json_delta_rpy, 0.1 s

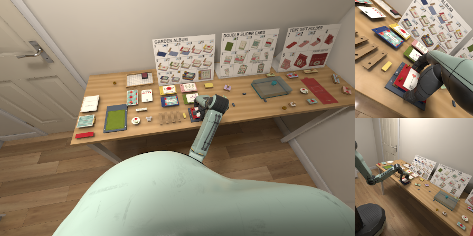R 509 -312 33, 2 -1 -100, 99 -15 2, 79, tips 19 7 149, 31 106 150, 8 105 150, -13 51 70. Base. Head -19 58. Camera 95 -23 720, 51 -18 -84, -33 -94 0

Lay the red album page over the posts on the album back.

{"arm": {"grip": 0.70, "thumb": {"thumb_x": 0.1, "thumb_y": -1.0, "thumb_z": 0.0}, "index": {"index_x": 0.1, "index_y": 1.0, "index_z": 0.0}, "middle": {"middle_x": -0.1, "middle_y": 1.1, "middle_z": 0.0}}}
